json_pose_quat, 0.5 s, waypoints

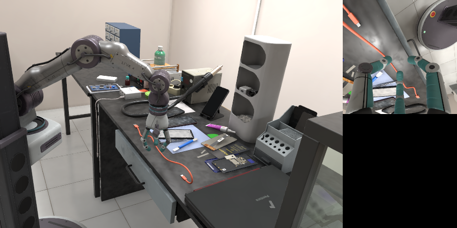R 136 -448 159, 0 0 -100, 25 97 0, 36, tips 0 -25 123, 21 12 123, -22 13 123. Camera -665 -685 655, 89 21 -41, 27 -96 8
{"arm": {"position": [0.136, -0.448, 0.159], "rotation": [0.000, -0.127, -0.992, -0.001], "gripper": 0.036, "thumb": [0.000, -0.025, 0.123], "index": [0.021, 0.012, 0.123], "middle": [-0.022, 0.013, 0.123]}}

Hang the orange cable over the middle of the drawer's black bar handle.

{"arm": {"position": [0.146, -0.504, 0.153], "rotation": [-0.001, -0.127, -0.992, 0.002], "thumb": [0.000, -0.024, 0.123], "middle": [-0.022, 0.012, 0.123]}}
